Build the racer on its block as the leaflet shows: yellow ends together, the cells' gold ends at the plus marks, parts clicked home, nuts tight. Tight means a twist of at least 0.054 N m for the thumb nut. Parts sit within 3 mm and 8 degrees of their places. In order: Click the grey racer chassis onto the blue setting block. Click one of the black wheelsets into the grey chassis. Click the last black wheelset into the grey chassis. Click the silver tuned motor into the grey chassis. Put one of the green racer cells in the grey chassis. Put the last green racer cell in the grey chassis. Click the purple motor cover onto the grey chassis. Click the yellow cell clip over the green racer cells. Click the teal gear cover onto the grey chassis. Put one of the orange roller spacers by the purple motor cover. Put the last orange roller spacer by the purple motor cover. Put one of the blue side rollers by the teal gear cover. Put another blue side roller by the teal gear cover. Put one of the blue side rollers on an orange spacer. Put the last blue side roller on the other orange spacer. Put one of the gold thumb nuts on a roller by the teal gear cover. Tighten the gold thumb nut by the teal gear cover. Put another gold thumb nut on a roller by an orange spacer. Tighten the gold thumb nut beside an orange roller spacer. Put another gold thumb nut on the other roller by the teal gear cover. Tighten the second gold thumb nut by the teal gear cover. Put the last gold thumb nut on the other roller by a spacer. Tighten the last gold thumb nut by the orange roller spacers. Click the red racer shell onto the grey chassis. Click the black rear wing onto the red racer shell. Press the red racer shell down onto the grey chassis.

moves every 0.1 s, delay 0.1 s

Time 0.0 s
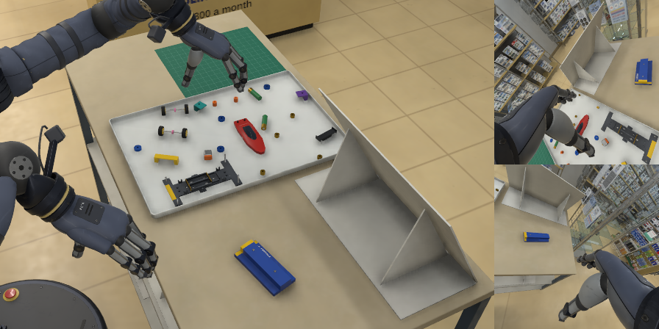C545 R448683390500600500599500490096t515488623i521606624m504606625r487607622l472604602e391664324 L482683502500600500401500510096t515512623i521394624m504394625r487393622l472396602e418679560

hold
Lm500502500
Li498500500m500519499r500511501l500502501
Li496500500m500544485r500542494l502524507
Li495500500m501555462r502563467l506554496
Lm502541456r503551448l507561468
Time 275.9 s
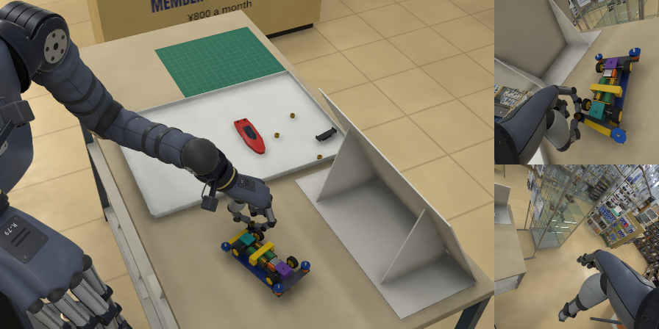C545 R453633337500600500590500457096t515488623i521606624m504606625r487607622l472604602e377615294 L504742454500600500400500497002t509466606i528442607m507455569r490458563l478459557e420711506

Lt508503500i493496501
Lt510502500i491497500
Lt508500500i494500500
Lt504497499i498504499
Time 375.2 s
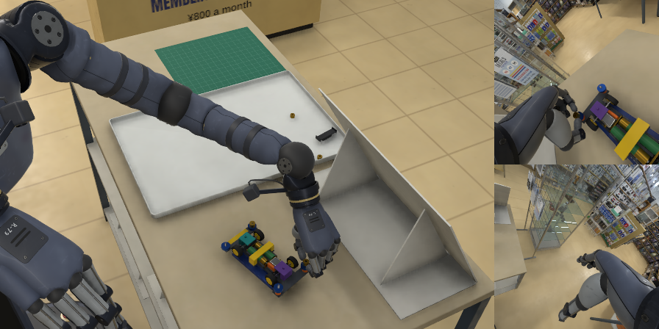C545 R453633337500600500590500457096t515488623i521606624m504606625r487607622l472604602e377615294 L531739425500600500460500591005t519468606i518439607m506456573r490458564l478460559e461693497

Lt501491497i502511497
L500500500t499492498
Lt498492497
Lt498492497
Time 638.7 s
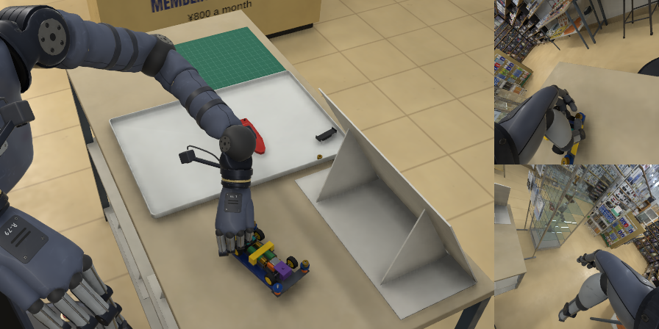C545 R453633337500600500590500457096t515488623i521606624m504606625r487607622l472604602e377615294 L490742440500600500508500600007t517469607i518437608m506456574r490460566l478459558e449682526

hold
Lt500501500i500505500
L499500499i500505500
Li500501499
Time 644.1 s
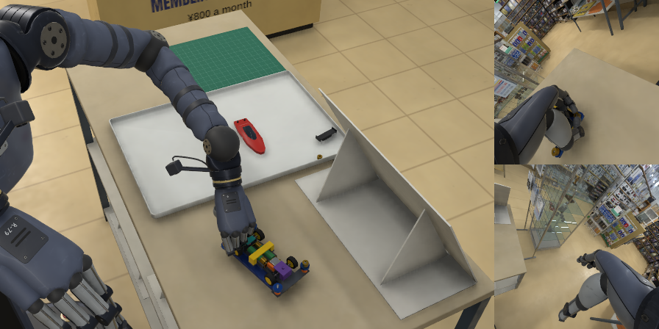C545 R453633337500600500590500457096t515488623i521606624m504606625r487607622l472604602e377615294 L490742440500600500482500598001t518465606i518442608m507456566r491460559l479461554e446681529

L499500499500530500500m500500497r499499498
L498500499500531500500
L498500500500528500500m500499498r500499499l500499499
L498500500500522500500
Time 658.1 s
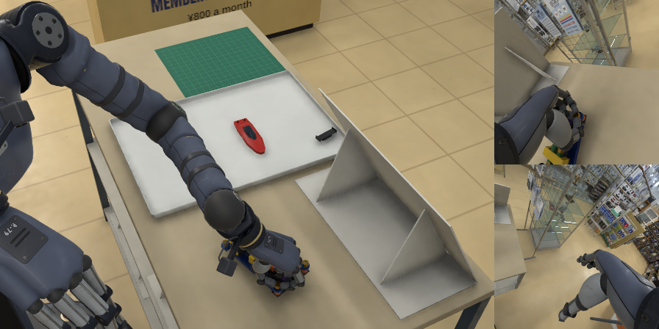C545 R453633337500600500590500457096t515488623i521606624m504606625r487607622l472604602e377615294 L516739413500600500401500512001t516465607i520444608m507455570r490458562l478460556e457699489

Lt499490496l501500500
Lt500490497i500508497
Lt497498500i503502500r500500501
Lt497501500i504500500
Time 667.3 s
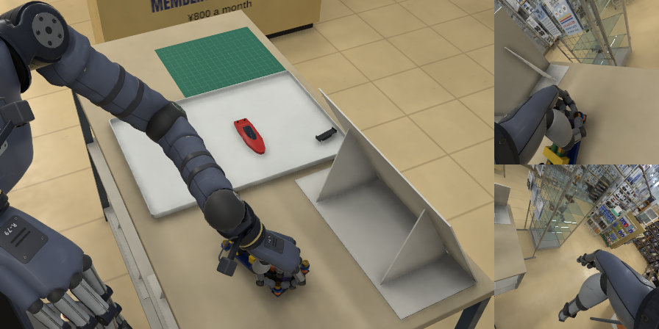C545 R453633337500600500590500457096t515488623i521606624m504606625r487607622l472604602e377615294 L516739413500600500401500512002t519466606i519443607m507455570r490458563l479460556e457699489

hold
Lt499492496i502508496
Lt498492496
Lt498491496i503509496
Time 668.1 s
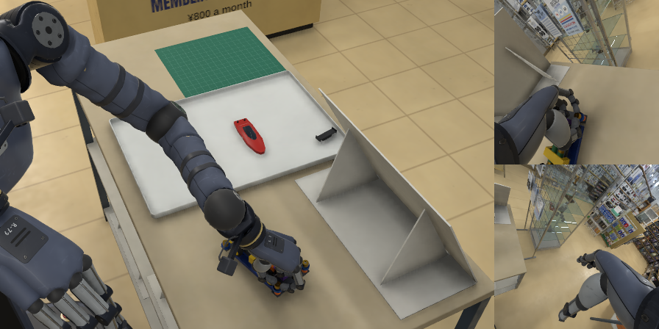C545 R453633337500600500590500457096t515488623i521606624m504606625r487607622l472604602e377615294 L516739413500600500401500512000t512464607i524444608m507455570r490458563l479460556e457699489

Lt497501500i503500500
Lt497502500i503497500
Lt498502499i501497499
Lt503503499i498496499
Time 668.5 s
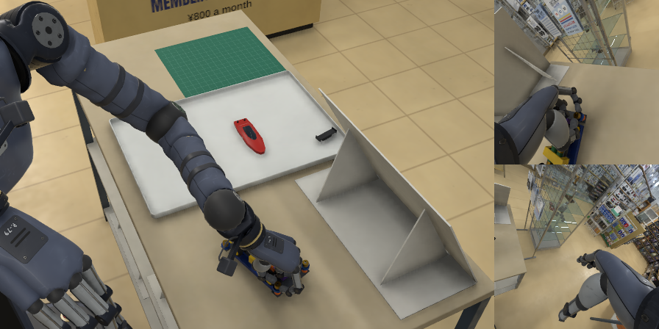C545 R453633337500600500590500457096t515488623i521606624m504606625r487607622l472604602e377615294 L516739413500600500401500512001t509465606i528443608m507455570r490458563l479460556e457699489

Lt508503500i493496500
Lt510503500i491497500
Lt507501500i493499500
Lt504497499i498504499
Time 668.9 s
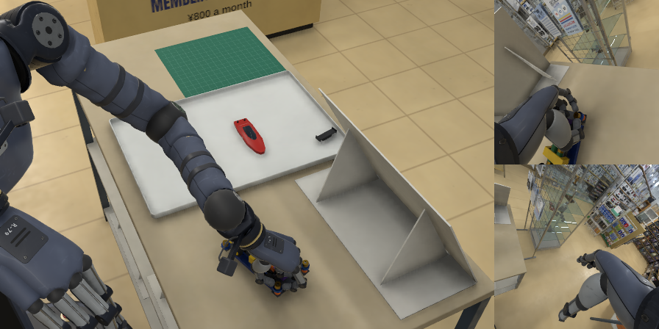C545 R453633337500600500590500457096t515488623i521606624m504606625r487607622l472604602e377615294 L516739413500600500401500512006t517468606i520439607m507455570r490458563l479460556e457699489

Lt501493498i500508498
Lt500491497i501511497
Lt498492497i501508497
hold
Lt498492497i502508496
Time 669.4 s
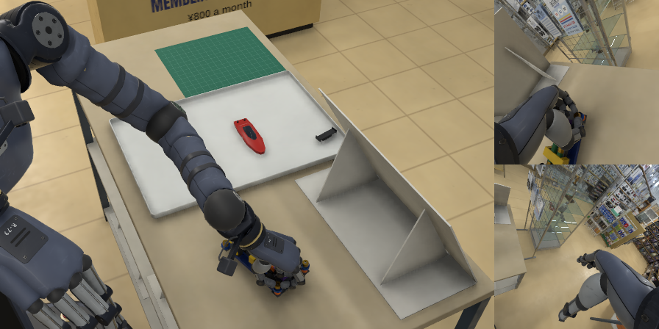C545 R453633337500600500590500457096t515488623i521606624m504606625r487607622l472604602e377615294 L516739413500600500401500512002t518466606i519443607m507455570r490458563l479460556e457699489

hold
Lt498491496i503508496
Li502509496
Lt498490496
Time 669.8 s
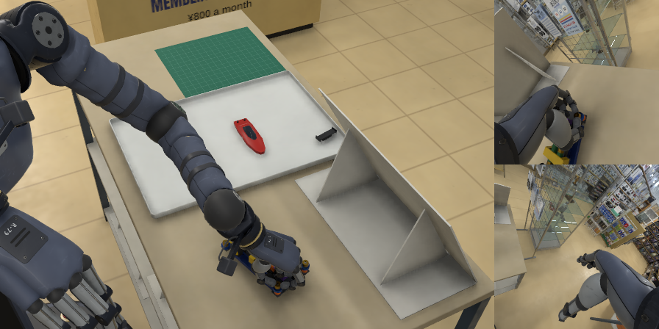C545 R453633337500600500590500457096t515488623i521606624m504606625r487607622l472604602e377615294 L516739413500600500401500512001t516466607i520443608m507455570r490458563l479460556e457699489

Li500509496
hold
Lt498500500i503501500
Lt497502500i503498500
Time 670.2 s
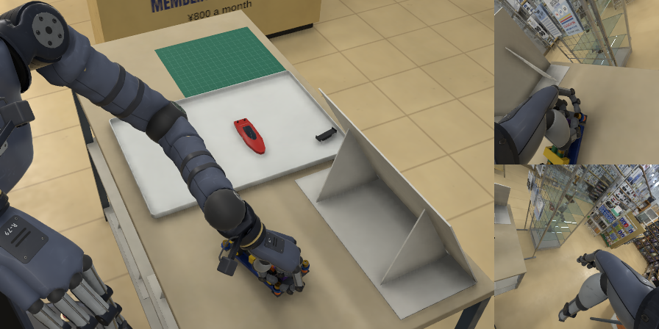C545 R453633337500600500590500457096t515488623i521606624m504606625r487607622l472604602e377615294 L516739413500600500401500512000t511463606i526445608m507455570r490458563l479460556e457699489

Lt497503500i502497500
Lt501503500i500496500
Lt506503500i495496500
Lt510503500i492496500
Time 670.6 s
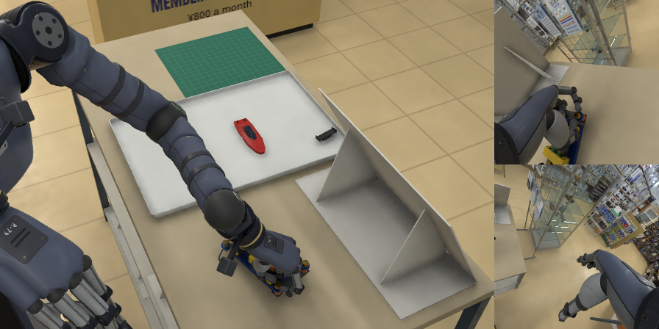C545 R453633337500600500590500457096t515488623i521606624m504606625r487607622l472604602e377615294 L516739413500600500401500512003t510466606i527442608m507455570r490458563l479460556e457699489

Lt509502500i492498500
Lt505499499i495502499
Lt502495498i499507498
Lt500491497i501510497
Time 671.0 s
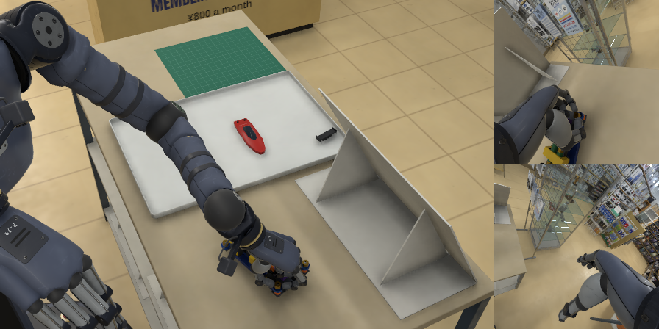C545 R453633337500600500590500457096t515488623i521606624m504606625r487607622l472604602e377615294 L516739413500600500401500512005t519468606i518440607m507455570r490458563l479460556e457699489

Lt499491498i502509497
Lt498492498
hold
L500501500t498492496i501508496
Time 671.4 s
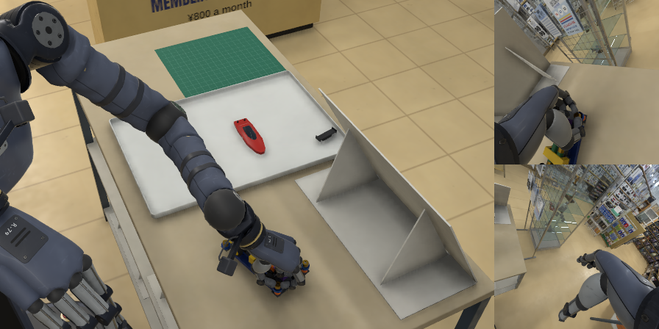C545 R453633337500600500590500457096t515488623i521606624m504606625r487607622l472604602e377615294 L516739413500600500401500512002t518466607i519443608m507455570r490458563l479460556e457699489

Lt498492496i501509496
Lt498491496i502509496
Lt499490496
Lt499490496
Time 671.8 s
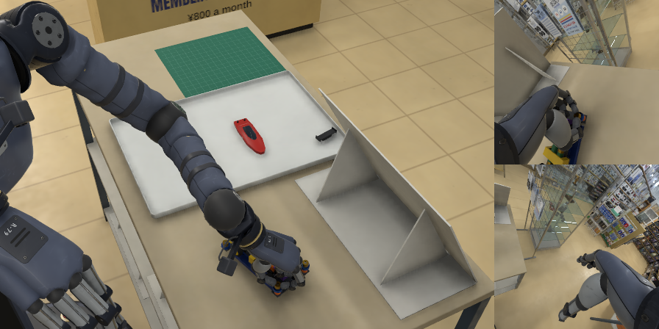C545 R453633337500600500590500457096t515488623i521606624m504606625r487607622l472604602e377615294 L516739413500600500401500512001t514465607i522444608m507455570r490458563l479460556e457699489

Li500509496
Lt498499500i502502500
Lt497502500i503499500
Lt497503500i502497500
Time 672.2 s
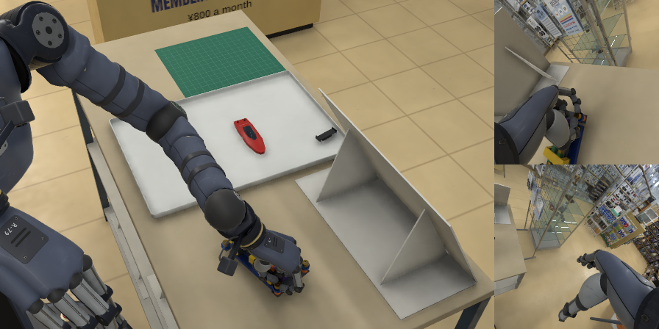C545 R453633337500600500590500457096t515488623i521606624m504606625r487607622l472604602e377615294 L516739413500600500401500512000t510463606i526446608m507455570r490458563l479460556e457699489

Lt500503500i501497499
Lt504503500i497496500
Lt509503500i493496500
Lt510502500i491497500
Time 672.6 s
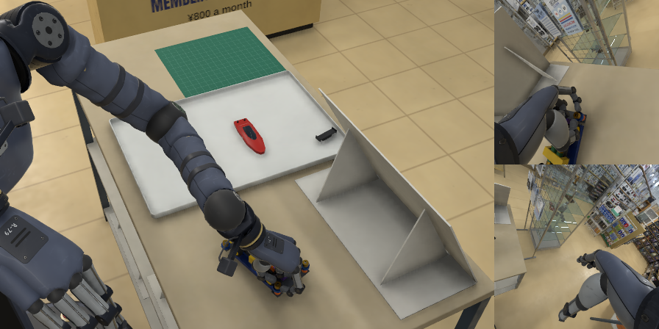C545 R453633337500600500590500457096t515488623i521606624m504606625r487607622l472604602e377615294 L516739413500600500401500512004t511467606i525441608m507455570r490458563l479460556e457699489

Lt507500500i494500500
Lt503497499i498505499
Lt501493498i501509498
Lt501491497i502510497
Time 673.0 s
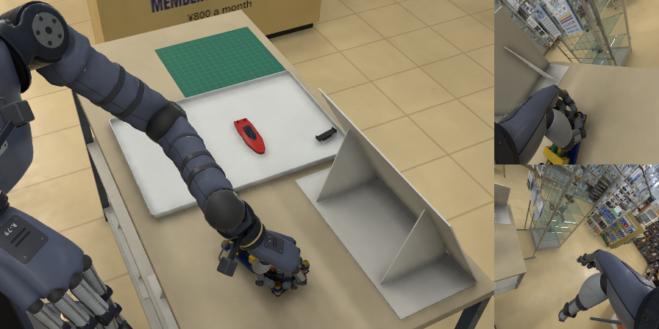C545 R453633337500600500590500457096t515488623i521606624m504606625r487607622l472604602e377615294 L516739413500600500401500512004t519467606i518442607m507455570r490458563l479460556e457699489

Lt499492497
Lt498492497i501507496
Li501507496
Lt498492497i502508496
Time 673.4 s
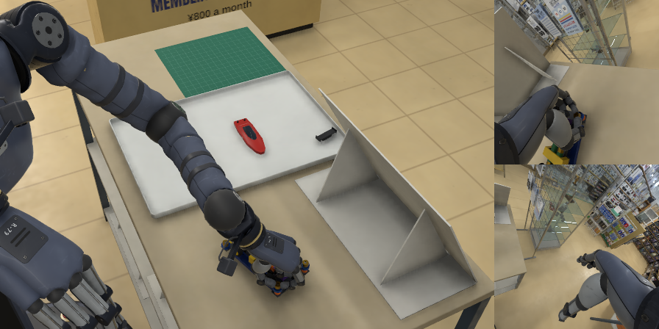C545 R453633337500600500590500457096t515488623i521606624m504606625r487607622l472604602e377615294 L516739413500600500401500512001t517466607i519444608m507455570r490458563l479460556e457699489

Lt498491496
Lt498491496i502508496
Lt499490496i501508496
Li500508496
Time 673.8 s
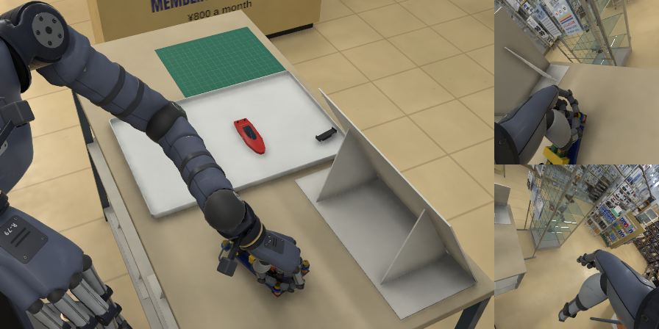C545 R453633337500600500590500457096t515488623i521606624m504606625r487607622l472604602e377615294 L516739413500600500401500512000t513464606i523445608m507455570r490458563l479460556e457699489

Li499508496
Lt498501500i503500500
Lt496502500i504497500
Lt497503500
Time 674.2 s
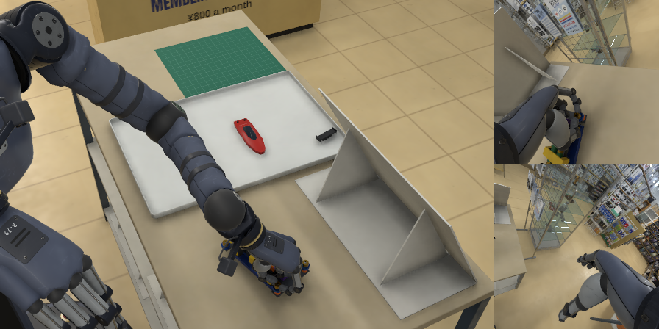C545 R453633337500600500590500457096t515488623i521606624m504606625r487607622l472604602e377615294 L516739413500600500401500512000t511464607i526445608m507455570r490458563l479460556e457699489

Lt502503500i499496500
Lt507503500i494496500
Lt510502500i491496500
Lt508501500i493499500
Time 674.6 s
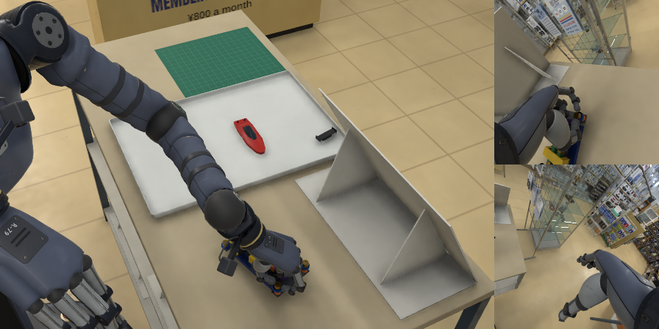C545 R453633337500600500590500457096t515488623i521606624m504606625r487607622l472604602e377615294 L516739413500600500401500512006t515468606i522439608m507455570r490458563l479460556e457699489

Lt504498499i496503499
Lt502494498i500508498
Lt500491497i501510497
Lt498492497i501509497
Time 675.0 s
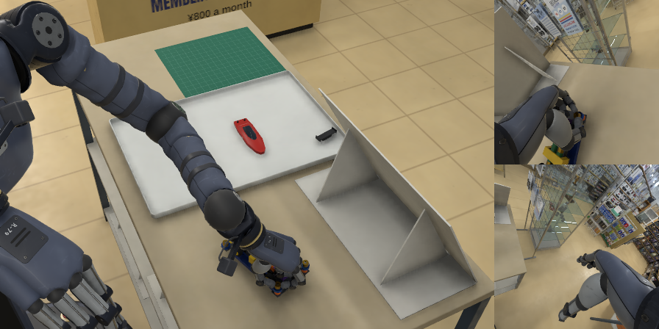C545 R453633337500600500590500457096t515488623i521606624m504606625r487607622l472604602e377615294 L516739413500600500401500512002t519466606i519443607m507455570r490458563l479460556e457699489

Lt498492497
Li502508496
Lt498492496
Lt498491496i503508496
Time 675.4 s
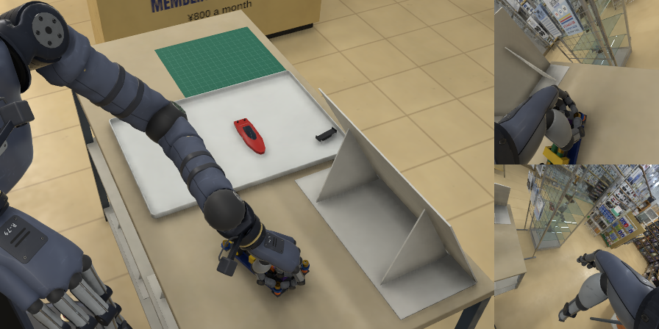C545 R453633337500600500590500457096t515488623i521606624m504606625r487607622l472604602e377615294 L516739413500600500401500512002t517466607i519443608m507455570r490458563l479460556e457699489

hold
Lt498490496i501509496
Li500508496
Lt500490497
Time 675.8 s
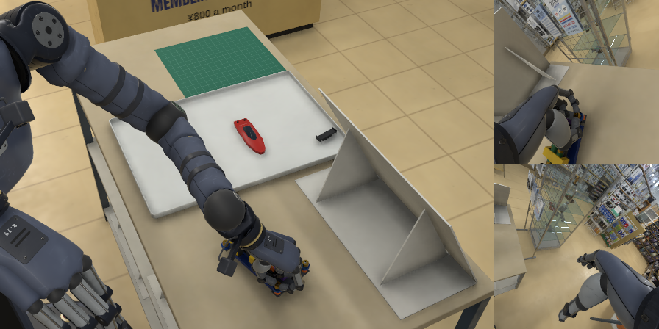C545 R453633336500600500590500457096t515488623i521606624m504606625r487607622l472604602e377615294 L516739413500600500401500512000t512464606i524445608m507455570r490458563l479460556e457699489

Lt498499500i502501500
Lt497502500i503498500
Lt497503500i503497500
Lt500503500i501496500
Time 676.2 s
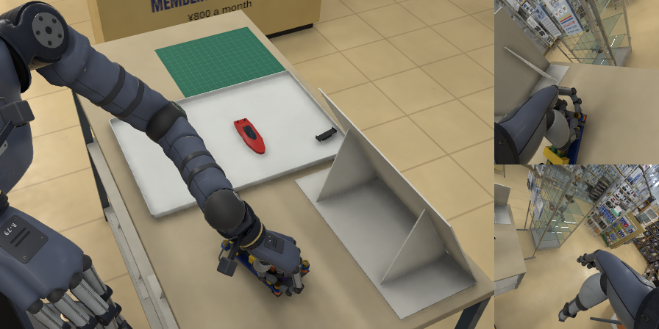C545 R453633337500600500590500457096t515488623i521606624m504606625r487607622l472604602e377615294 L516739413500600500401500512000t509465606i527444607m507455570r490458563l479460556e457699489

Lt505503500i496495500
Lt509503500i492496500
Lt510502500i492498500
Lt506500499i495501499
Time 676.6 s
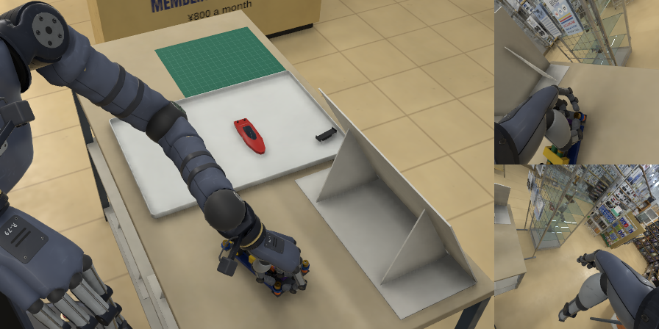C545 R453633337500600500590500457096t515488623i521606624m504606625r487607622l472604602e377615294 L516739413500600500401500512006t517468607i520439608m507455570r490458563l479460556e457699489

Lt503495498i499506498
Lt501492497i501510497
Lt498491497i501510497
hold
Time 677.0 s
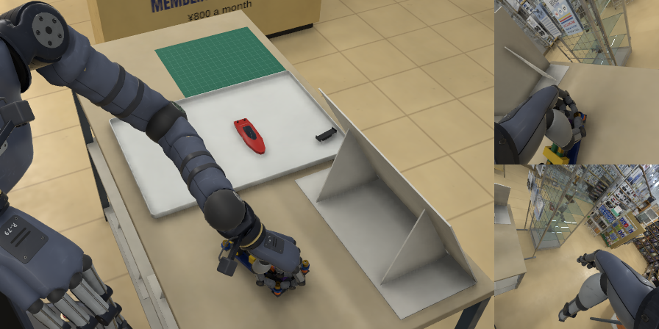C545 R453633337500600500590500457096t515488623i521606624m504606625r487607622l472604602e377615294 L516739413500600500401500512002t519466606i519443607m507455570r490458563l479460556e457699489

hold
Li502508496
Lt498491496
Li503508496
